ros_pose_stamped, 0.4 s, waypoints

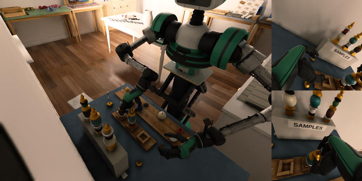R 496 12 134, 15 21 -97, 87 -50 3, 20, tips 17 22 106, 17 71 108, 6 43 73, -10 40 65, -21 39 58. L 485 228 112, 32 -89 -33, -94 -34 1, 64, tips 15 -7 125, 24 -86 126, 6 -86 125, -10 -40 66, -21 -39 60. Base. Camera 797 381 702, -50 -56 -66, -75 66 1
right_pose: {position: {x: 0.4963, y: 0.0124, z: 0.1338}, orientation: {x: -0.858, y: -0.497, z: -0.120, w: 0.054}}
right_gripper: {position: 0.0201}
right_thumb: {thumb_x: 0.0168, thumb_y: 0.0223, thumb_z: 0.1062}
right_index: {index_x: 0.0170, index_y: 0.0715, index_z: 0.1076}
right_middle: {middle_x: 0.0062, middle_y: 0.0434, middle_z: 0.0734}
right_ring: {ring_x: -0.0099, ring_y: 0.0402, ring_z: 0.0650}
right_little: {little_x: -0.0215, little_y: 0.0393, little_z: 0.0582}
left_pose: {position: {x: 0.4851, y: 0.2275, z: 0.1125}, orientation: {x: 0.669, y: -0.466, z: 0.474, w: 0.335}}
left_gripper: {position: 0.0636}
left_thumb: {thumb_x: 0.0153, thumb_y: -0.0073, thumb_z: 0.1246}
left_index: {index_x: 0.0241, index_y: -0.0861, index_z: 0.1256}
left_middle: {middle_x: 0.0064, middle_y: -0.0858, middle_z: 0.1254}
left_ring: {ring_x: -0.0097, ring_y: -0.0402, ring_z: 0.0657}
left_little: {little_x: -0.0209, little_y: -0.0393, little_z: 0.0595}
base: {forward: 0.0000, left: 0.0000, turn_left: 0.000}

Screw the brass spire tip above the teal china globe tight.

right_pose: {position: {x: 0.4958, y: 0.0125, z: 0.1338}, orientation: {x: -0.670, y: -0.731, z: -0.096, w: 0.086}}
right_thumb: {thumb_x: 0.0167, thumb_y: 0.0224, thumb_z: 0.1061}
right_index: {index_x: 0.0169, index_y: 0.0709, index_z: 0.1076}
right_middle: {middle_x: 0.0062, middle_y: 0.0435, middle_z: 0.0736}
right_ring: {ring_x: -0.0099, ring_y: 0.0402, ring_z: 0.0660}
right_little: {little_x: -0.0216, little_y: 0.0388, little_z: 0.0595}
left_pose: {position: {x: 0.4846, y: 0.1760, z: 0.1130}, orientation: {x: 0.669, y: -0.465, z: 0.473, w: 0.335}}
left_gripper: {position: 0.0637}
left_index: {index_x: 0.0240, index_y: -0.0862, index_z: 0.1256}
left_middle: {middle_x: 0.0064, middle_y: -0.0864, middle_z: 0.1259}
left_ring: {ring_x: -0.0097, ring_y: -0.0402, ring_z: 0.0653}
left_little: {little_x: -0.0214, little_y: -0.0392, little_z: 0.0589}
base: {forward: 0.0001, left: 0.0001, turn_left: 0.000}
